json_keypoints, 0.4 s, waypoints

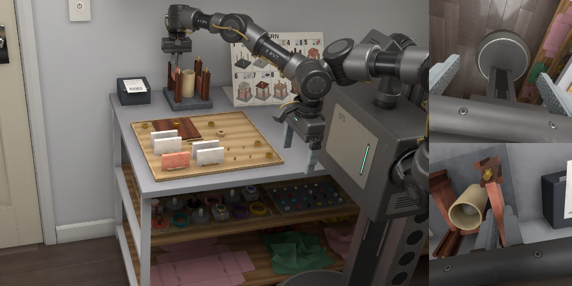R 422 -798 153, 0 0 -100, 100 -2 0, 11. L 370 112 307, 0 0 -100, 0 -100 0, 110. Base. Camera 969 1039 982, -32 -79 -52, -94 33 8
{"right": {"points": [421.6, -798.6, 272.5, 406.4, -797.9, 152.5, 437.2, -798.6, 152.6]}, "left": {"points": [370.0, 111.9, 427.3, 370.1, 46.8, 307.4, 370.0, 176.8, 307.3]}, "base": [0.0, 0.0, 0.000]}

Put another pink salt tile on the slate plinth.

{"right": {"points": [421.8, -798.5, 208.8, 412.0, -797.9, 88.8, 432.0, -798.3, 88.8]}, "left": {"points": [369.9, 112.2, 427.2, 370.0, 47.1, 307.3, 369.9, 177.1, 307.2]}, "base": [0.2, 0.0, 0.000]}
